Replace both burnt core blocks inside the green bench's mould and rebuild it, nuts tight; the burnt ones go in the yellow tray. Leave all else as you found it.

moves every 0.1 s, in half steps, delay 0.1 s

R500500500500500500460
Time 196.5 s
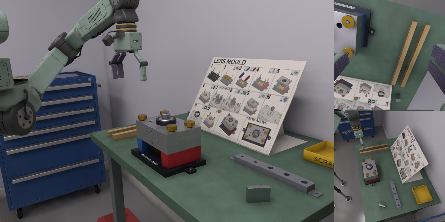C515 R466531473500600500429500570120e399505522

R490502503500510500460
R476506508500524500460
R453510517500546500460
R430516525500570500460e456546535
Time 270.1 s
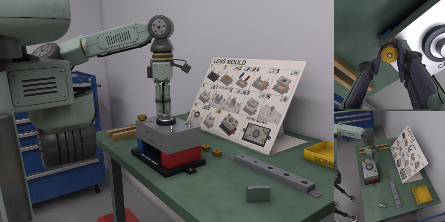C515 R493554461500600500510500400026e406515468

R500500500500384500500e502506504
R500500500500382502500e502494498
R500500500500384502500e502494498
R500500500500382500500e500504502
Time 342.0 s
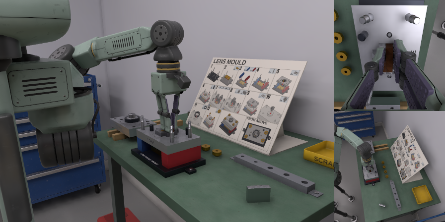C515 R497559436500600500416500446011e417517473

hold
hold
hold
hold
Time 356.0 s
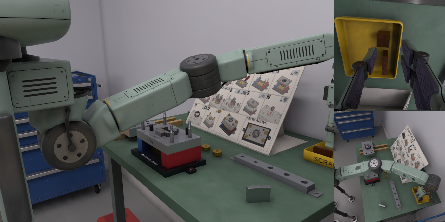C515 R601567417500600500424500435040e512522438

R374490527498442502500
R368492534498436502500e393480600
R375492545498432502500e394490588
R384496561498424502500e398506580
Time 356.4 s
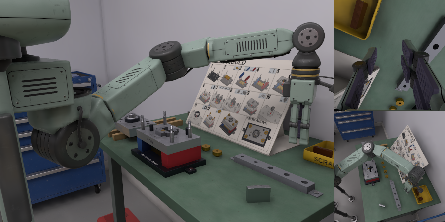C515 R576564423501600501457501410040e490516459

R394496580498416502500e395506568
R405498595498410502500e393498552
R415498606498408504500e396486538
R424500610498408502500e406508537
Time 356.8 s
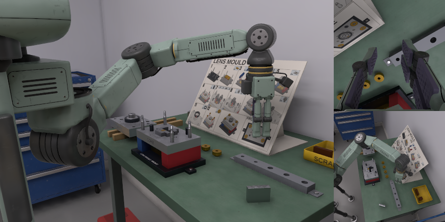C515 R555563440501600500516500401040e467515471

R426502614500406502500e412516532
R428502616500406502500
R430498611500408502500
R428498616500406502500
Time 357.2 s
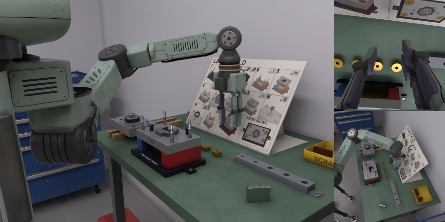C515 R540564464500600500574500432040e449516475

R428500614500408502500
R432502611500410502500e442514506
R430500611502410500500e446520508
R430502613502408500500e452510501
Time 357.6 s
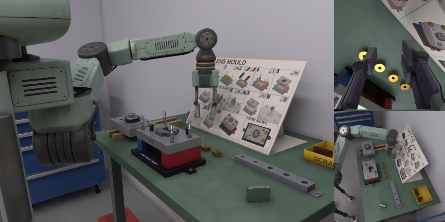C515 R525563487500600499600500493040e435518476

R430500613502410502500
R432500615500412502500
R442500616500424500500
R458502615502444500500
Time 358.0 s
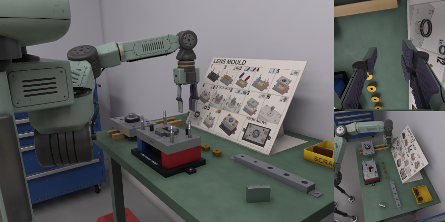C515 R511563512500600499584500555040e429517476

R478504616502460502500
R502506614502472502500
R529508598502482502500
R559510572
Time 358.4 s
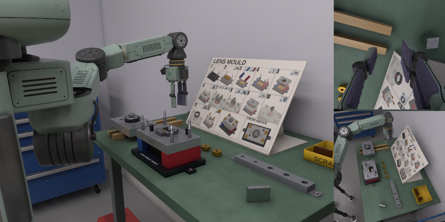C515 R507564536500600499565501576040e444521478

R572508547504500500500
R564504531
R541502517
R521502507
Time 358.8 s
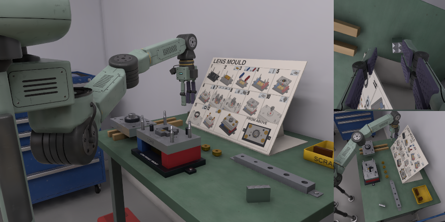C515 R519565545500600499563501578040e468526475

hold
hold
hold
R504500500500500500500
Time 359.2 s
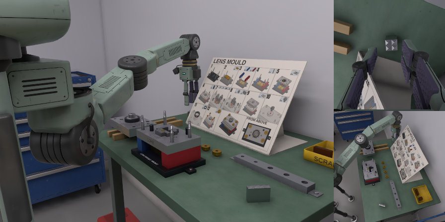C515 R520566546500600500564500577040e469526475

R502502500
R502512502500496500500
R502524504500490500500
R502534504500490500500
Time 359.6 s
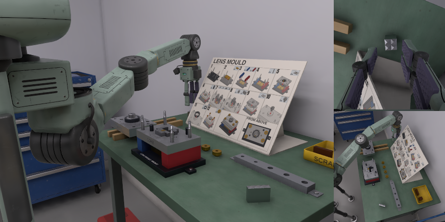C515 R521567546500600500562500578040e469528475

R502538504500492500500
R500532502
R500526500
R500514500
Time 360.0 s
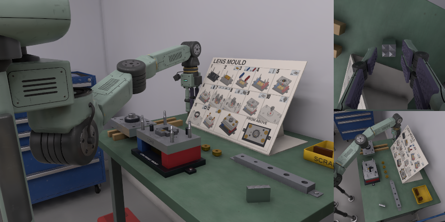C515 R521574546500600500558500581040e466530477

hold
hold
R500500500500500500460
hold
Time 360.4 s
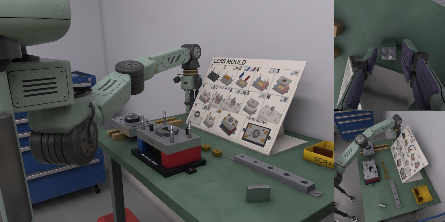C515 R521576546500600500558500581039e465530477

hold
hold
hold
hold
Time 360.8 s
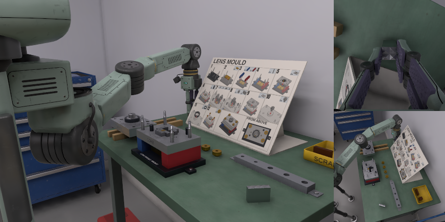C515 R521576546500600500558500581023e465530477

hold
hold
hold
hold
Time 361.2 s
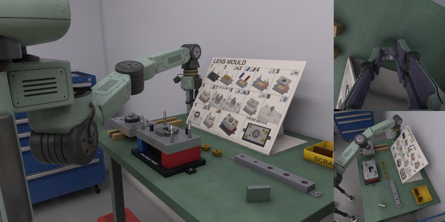C515 R521576546500600500558500581023e465530477

R498476500
R494454498
R475446486500502500500
R454456469500506500500
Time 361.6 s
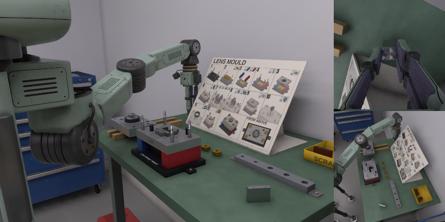C515 R519569545500600500559500581023e464527476

R436458452500516500500
R433458429498534500500e365450494
R441458406498560500500
R456456391498588500500
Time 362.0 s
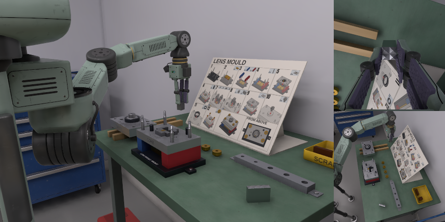C515 R506560532500600502576499564023e436517476

R476458385496606500500
R488460385496614502500
R492462386496614502500
R492462388496614500500
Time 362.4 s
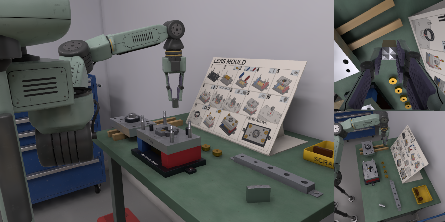C515 R502552508500600501600500492023e422512472

R492460386496616500500
R492460386498616500500
R494464386498616500500e488520507
R492472388498614502500
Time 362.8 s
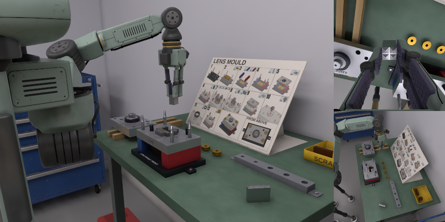C515 R501544485500600501561501421023e417514471

R492478388496614502500e498506502
R494486384496614502500e500500500
R493492382498614500500e508506505
R493500382498616500500e512504505
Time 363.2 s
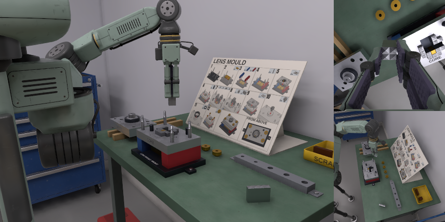C515 R499541461500600501484501401023e417515472

R493512398496612500500e517510509
R494532422496608500500e513518511
R496544450498588500500e500510504
R498546476498554500500e490504499
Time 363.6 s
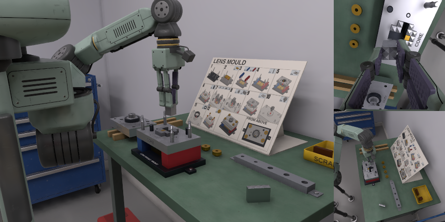C515 R498547445500600501422501437023e419517473

R499534492498526500500e492506501
R500516500
hold
hold
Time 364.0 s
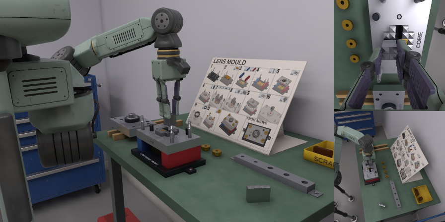C515 R498551444500600500416500446023e417518474

R500500500
R500504500
R500508500
R500510500
R500510500
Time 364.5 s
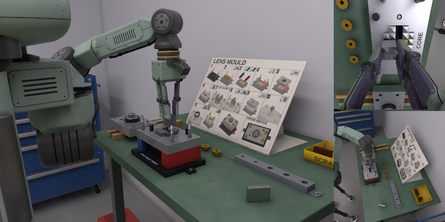C515 R498552444500600500416500446023e417519474

R500510500
R500510500
R500510500
R500510500
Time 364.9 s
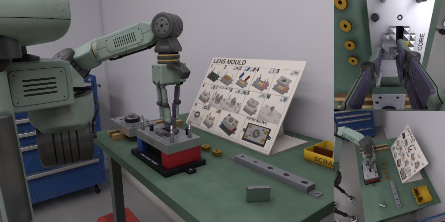C515 R498555444500600500416500446023e417520474

R498510500
R498510500
R500510500
R502510500
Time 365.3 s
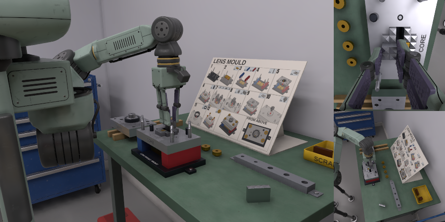C515 R498557444500600500416500446023e417521475

R500510500
R500510500
hold
R500502500
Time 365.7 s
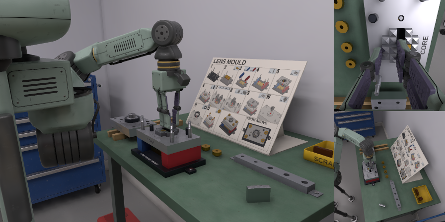C515 R498559444500600500416500446023e416522475

hold
hold
R500500500500500500510
R500500500500500500509
hold
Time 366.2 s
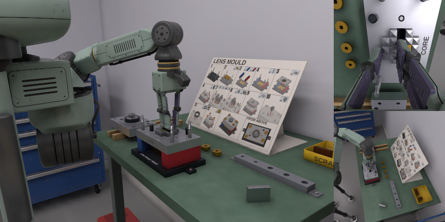C515 R498559444500600500416500446027e416522475

hold
hold
hold
R500478500
R504454496500494500504
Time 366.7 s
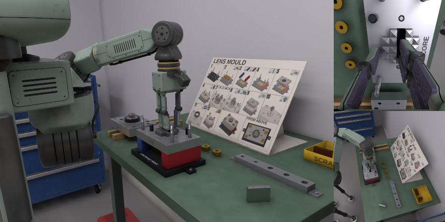C515 R498559444500600500416500446032e417522475

R520442474500480500500
R540444447500464500500
R562466419500456500500e581434482
R575490404500454500500e620474501
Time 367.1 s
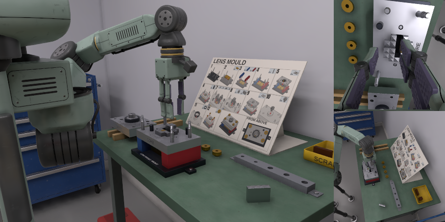C515 R504548436500600500427500432036e426509471

R581508396500454500500e643498508
R583516394500454500500e652508499
R579528396500456500500e646516489
R579540398500454498500e643526480
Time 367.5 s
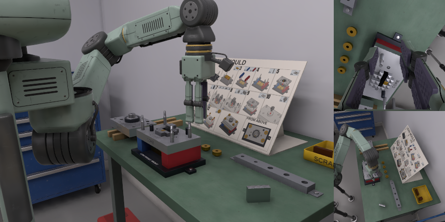C515 R520549415499600501453500412036e457509470

R579550398500454498500e640532470
R577552398500454498500e629528459
R573552404500456498500e619532453
R568548413500460498500e598520447
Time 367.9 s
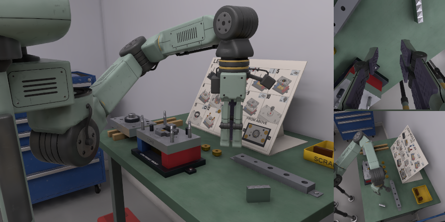C515 R536559394499600501484501401036e485515462

R553536432498470498500e565506455
R535524453500478496500e538500469
R517512479e515500487
hold
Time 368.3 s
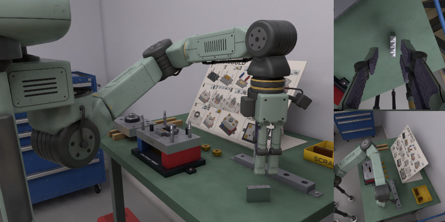C515 R545565381499600501504501400036e495515454

hold
hold
R502514500
R502526500498502500500
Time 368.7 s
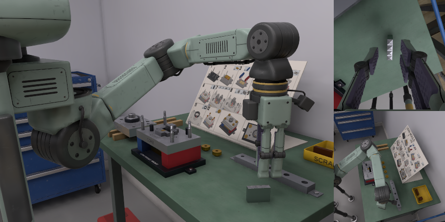C515 R546566381500600500504500400036e495516454

R500536500
R500536500500502500500
R500532498
R500526498
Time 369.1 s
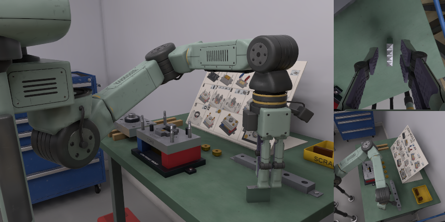C515 R546573381500600500503500400036e496519455

R500514500
hold
hold
R500500500500500500464
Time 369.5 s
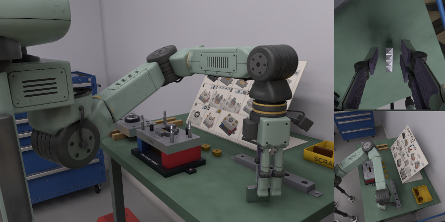C515 R546576381500600500503500400036e496520456

hold
hold
hold
hold
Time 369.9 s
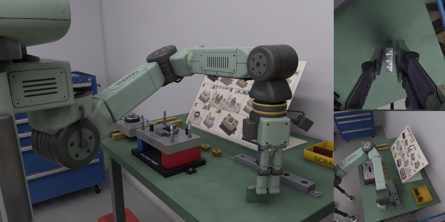C515 R546576381500600500503500400011e496520456

hold
hold
hold
hold
